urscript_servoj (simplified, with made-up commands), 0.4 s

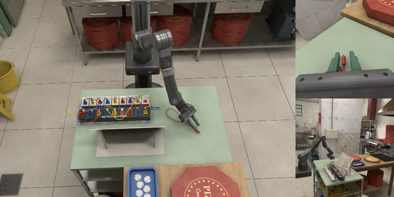R joints -20 58 78 115 21 49, 662 329 68, 59 57 -56, 70 -71 2, 25. Torso joints 537. Base. Camera 1490 17 1536, -58 1 -81, 3 100 -1
servoj([-0.3514, 1.0067, 1.3667, 2.0008, 0.3742, 0.8477])
rq_move(198)
set_torso([0.537])
set_base([0.000, 0.000, 0.0000])

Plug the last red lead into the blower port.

servoj([-0.3543, 1.0154, 1.3662, 2.0241, 0.3604, 0.8529])
set_base([0.000, 0.000, -0.0001])
